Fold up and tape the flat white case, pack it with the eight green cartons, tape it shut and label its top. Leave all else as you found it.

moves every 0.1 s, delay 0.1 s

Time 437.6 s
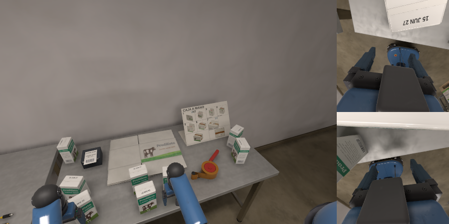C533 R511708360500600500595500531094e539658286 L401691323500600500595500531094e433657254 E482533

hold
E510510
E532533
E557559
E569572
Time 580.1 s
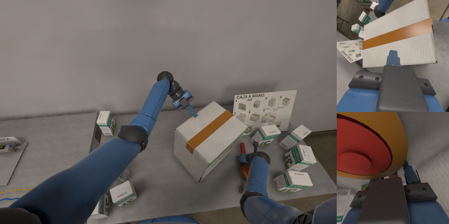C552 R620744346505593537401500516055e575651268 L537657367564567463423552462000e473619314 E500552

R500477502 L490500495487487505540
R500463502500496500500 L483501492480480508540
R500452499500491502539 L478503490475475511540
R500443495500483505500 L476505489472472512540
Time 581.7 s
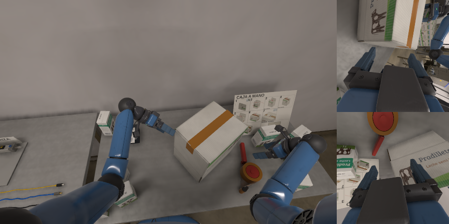C552 R620690335464589528419485443094e582650266 L503667349577562483548428450094e451649281 E500552

L480507481472470507500
R500500500 L480508481471470507500
L481508481472472506500
L484506485478477505500
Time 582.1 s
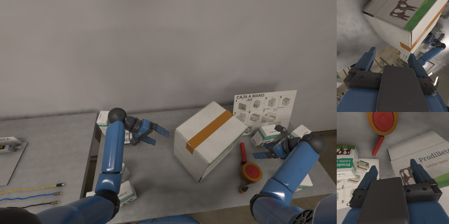C552 R620690336464589528419485443094e582650267 L494670341575565491566425509094e449653269 E500552

L489504489485483504500
L494502495492491502500
hold
hold
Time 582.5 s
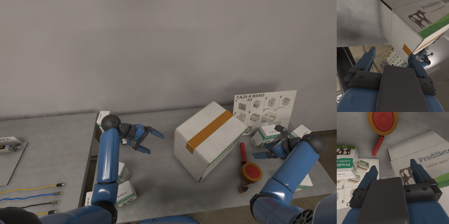C552 R620690336464589528419485443094e582650267 L488672336573568495563435544094e448655262 E500552

hold
hold
L500499499500500500500
R500499499
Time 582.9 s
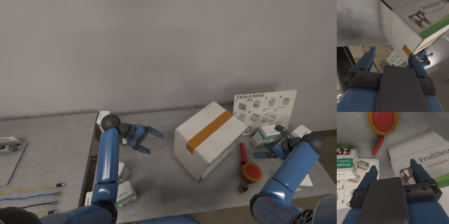C552 R620690336464589528419485443094e582650266 L488672336574568494563436544094e448655262 E500552

hold
hold
hold
B500498501
L500500500 B499492505
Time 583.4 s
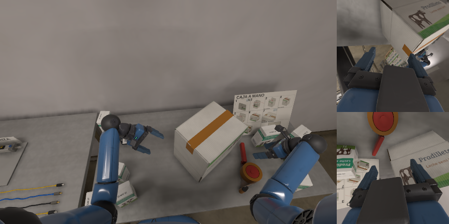C552 R620690335464589528419485443094e582650266 L488672336574568494563436544094e448655262 E500552

B498484511
R502501499 B496475517
B495468522
B495461526
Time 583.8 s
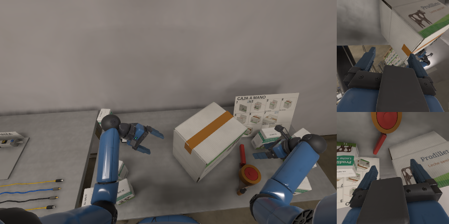C552 R620690335465589528419485443094e582650266 L489672336574567494562435544094e448655263 E500552

B495457529
B494453532
B494452533
B494452533
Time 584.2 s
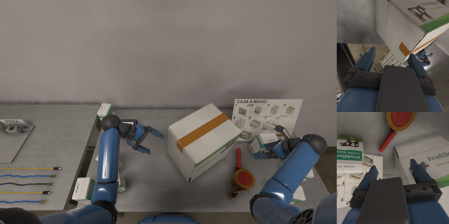C552 R620690335464589528419485443094e579650266 L488672336574568494563436544094e446655264 E500552

B494454531
B495457529
B495461527
B496467523
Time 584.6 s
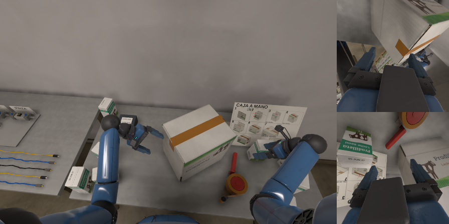C552 R619690336464589528419485443094e579650266 L488672336573568494563436544094e446655264 E500552

B496475517
B498483512
B499491506
hold
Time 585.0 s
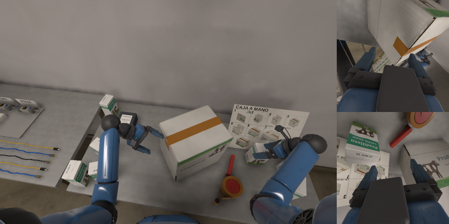C552 R619691335464589528419485443094e580650266 L488672336573568494563436544094e446655263 E500552

hold
hold
hold
hold
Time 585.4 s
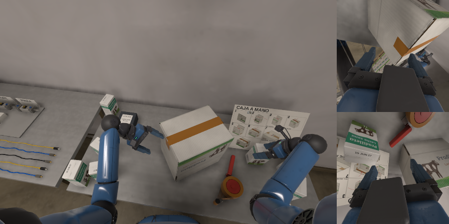C552 R620690335464589528419485443094e582650266 L489672336574567494563435544094e449655262 E500552

R500500500500499500500 L500500501499499500500
R490501505503493502500 L492503507494493500500
R478502510506486504500 L484507514488485499500
R465502516510478506500 L478514524480477500500
